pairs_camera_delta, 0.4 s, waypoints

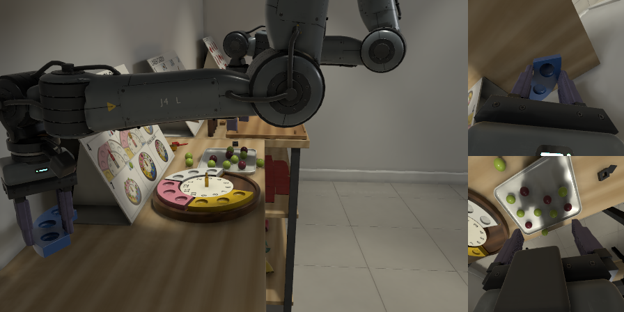R 12 -97 1129, 0 94 33, 33 -31 89, 94. L -292 116 632, -1 95 33, -80 19 -57, 47. Base. Camera 403, 0 -94 -33

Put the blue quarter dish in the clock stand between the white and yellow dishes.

R: position x=+1 y=+0 z=-1 | L: position x=+70 y=-35 z=+41 rotation rx=+0.2 ry=+21.3 rz=+7.2 grip=-10 | base forward=+0 left=+0 turn_left=+0.0
